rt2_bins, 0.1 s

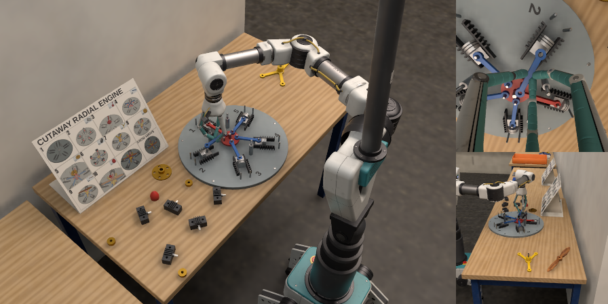R 579 -16 77, 1 0 -100, 97 -24 1, 6, tips 0 -15 199, 7 3 197, -4 4 198. Base. Camera -163 893 1346, 39 -52 -76, -80 -59 -1

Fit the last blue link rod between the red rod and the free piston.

0 128 128 128 128 128 128 255 128 128 128 128 128 128 128 128 128 128 128 128
